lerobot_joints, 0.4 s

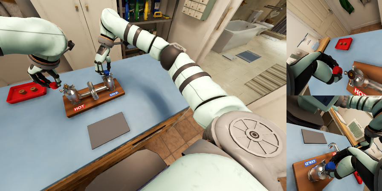R joints 90 39 -56 60 156 -116 -38, 558 -91 147, 0 0 -100, -50 87 0, 19, tips 13 23 105, 20 54 105, 6 55 105. L joints 124 40 -104 91 133 -119 173, 538 113 167, -2 1 -100, -44 -90 0, 19, tips 13 -24 104, 20 -55 105, 5 -56 105. Torso joints 212. Base. Camera 149 -42 466, 49 -36 -79, -49 -87 8
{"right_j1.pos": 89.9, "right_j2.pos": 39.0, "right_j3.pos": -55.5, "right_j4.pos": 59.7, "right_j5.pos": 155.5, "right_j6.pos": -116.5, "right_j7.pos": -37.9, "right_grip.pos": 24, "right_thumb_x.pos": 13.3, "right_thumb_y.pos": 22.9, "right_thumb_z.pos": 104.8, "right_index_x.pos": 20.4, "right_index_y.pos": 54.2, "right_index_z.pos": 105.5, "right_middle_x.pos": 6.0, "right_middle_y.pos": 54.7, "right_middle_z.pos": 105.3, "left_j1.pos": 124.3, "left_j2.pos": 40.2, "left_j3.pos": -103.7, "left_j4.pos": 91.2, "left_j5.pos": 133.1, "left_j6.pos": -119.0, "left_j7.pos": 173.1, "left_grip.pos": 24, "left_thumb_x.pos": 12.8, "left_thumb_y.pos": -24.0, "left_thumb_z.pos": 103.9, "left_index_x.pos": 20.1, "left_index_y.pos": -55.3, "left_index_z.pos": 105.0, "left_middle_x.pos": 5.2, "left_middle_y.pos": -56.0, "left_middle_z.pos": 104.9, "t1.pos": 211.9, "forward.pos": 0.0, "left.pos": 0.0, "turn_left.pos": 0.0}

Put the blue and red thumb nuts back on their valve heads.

{"right_j1.pos": 89.8, "right_j2.pos": 38.9, "right_j3.pos": -55.5, "right_j4.pos": 59.6, "right_j5.pos": 155.3, "right_j6.pos": -116.4, "right_j7.pos": -38.1, "right_grip.pos": 5, "right_thumb_x.pos": 13.6, "right_thumb_y.pos": 38.4, "right_thumb_z.pos": 100.5, "right_index_x.pos": 19.0, "right_index_y.pos": 46.6, "right_index_z.pos": 103.3, "right_middle_x.pos": 5.0, "right_middle_y.pos": 48.7, "right_middle_z.pos": 102.3, "left_j1.pos": 131.5, "left_j2.pos": 29.0, "left_j3.pos": -117.0, "left_j4.pos": 79.5, "left_j5.pos": 143.8, "left_j6.pos": -111.0, "left_j7.pos": 173.1, "left_grip.pos": 5, "left_thumb_x.pos": 13.8, "left_thumb_y.pos": -37.3, "left_thumb_z.pos": 99.4, "left_index_x.pos": 19.1, "left_index_y.pos": -48.6, "left_index_z.pos": 103.1, "left_middle_x.pos": 4.6, "left_middle_y.pos": -49.2, "left_middle_z.pos": 102.0, "t1.pos": 212.8, "forward.pos": -0.1, "left.pos": -0.1, "turn_left.pos": 0.0}
